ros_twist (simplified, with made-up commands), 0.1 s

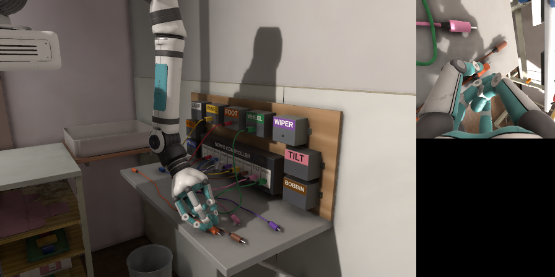R 442 -252 27, 16 -64 -75, -93 -35 10, 18, tips 0 -21 146, -20 6 98, 9 13 147, -8 12 146, 10 3 129. Base. Camera 85 -833 415, 51 83 -24, 85 -53 -2

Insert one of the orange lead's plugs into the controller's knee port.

twist: {linear: {x: 0.000, y: -0.004, z: -0.018}, angular: {x: 0.01, y: 0.03, z: -0.01}}
gripper: {position: 0.018}
thumb: {thumb_x: 0.000, thumb_y: 0.000, thumb_z: 0.000}
index: {index_x: 0.000, index_y: 0.000, index_z: 0.000}
middle: {middle_x: 0.000, middle_y: 0.000, middle_z: 0.000}
ring: {ring_x: 0.000, ring_y: 0.000, ring_z: 0.000}
little: {little_x: 0.000, little_y: 0.000, little_z: 0.000}
cmd_vel: {linear: {x: 0.000, y: 0.000}, angular: {z: 0.00}}
